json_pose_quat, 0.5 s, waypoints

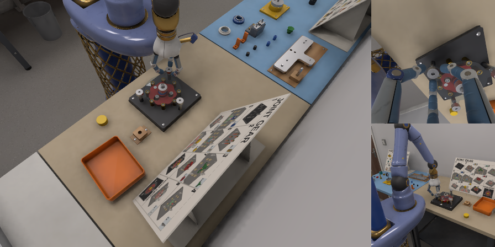R 334 -51 925, 0 -1 -100, 52 -85 1, 34, tips 0 -25 146, 21 12 146, -22 12 146. Base. Camera 736 -418 1517, -30 36 -88, 73 68 3
{"arm": {"position": [0.334, -0.051, 0.925], "rotation": [0.006, 0.963, 0.270, -0.001], "gripper": 0.034, "thumb": [0.000, -0.025, 0.146], "index": [0.021, 0.012, 0.146], "middle": [-0.022, 0.012, 0.146]}, "base": [0.000, 0.000, 0.000]}

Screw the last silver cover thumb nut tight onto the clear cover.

{"arm": {"rotation": [0.000, 0.679, 0.734, -0.003], "middle": [-0.023, 0.012, 0.146]}}
